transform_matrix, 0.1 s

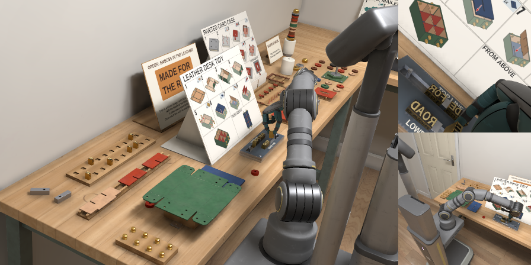R 303 -447 62, -19 7 -98, 98 -4 -19, 3, tips 13 27 104, 13 49 105, 6 38 53. Base. Camera -196 1185 887, 38 -80 -46, -87 -48 12
matrix: 0.052 0.981 -0.186 0.303 0.997 -0.040 0.071 -0.447 0.062 -0.189 -0.980 0.062; gripper: 0.003; thumb: 0.013 0.027 0.104; index: 0.013 0.049 0.105; middle: 0.006 0.038 0.053
base: 0.000 0.000 0.000

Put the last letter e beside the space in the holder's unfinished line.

matrix: 0.052 0.981 -0.186 0.303 0.997 -0.040 0.071 -0.447 0.063 -0.189 -0.980 0.059; gripper: 0.000; thumb: 0.015 0.038 0.101; index: 0.015 0.038 0.101; middle: 0.006 0.037 0.053
